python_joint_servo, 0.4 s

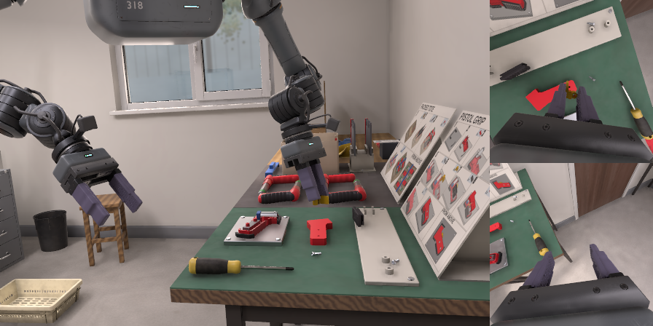R joints -6 65 -52 125 4 -29 -136, 339 -194 158, 58 40 -71, 57 -82 0, 68. L joints -14 35 -25 119 -31 -77 -90, 333 232 115, 32 12 -94, 36 -93 0, 23. Torso joints 579. Base. Camera 1081 -295 350, -89 42 -17, 44 90 -6
right.servo_j([-0.110, 1.139, -0.916, 2.173, 0.068, -0.502, -2.373])
right.gripper.move(0.068)
left.servo_j([-0.249, 0.610, -0.430, 2.085, -0.546, -1.345, -1.564])
left.gripper.move(0.023)
torso.move(0.579)
base.move(0.000, 0.000, 0.000)

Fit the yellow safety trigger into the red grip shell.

right.servo_j([-0.110, 1.138, -0.916, 2.172, 0.068, -0.502, -2.374])
left.servo_j([-0.243, 0.778, -0.548, 2.147, -0.556, -1.188, -1.650])
left.gripper.move(0.017)
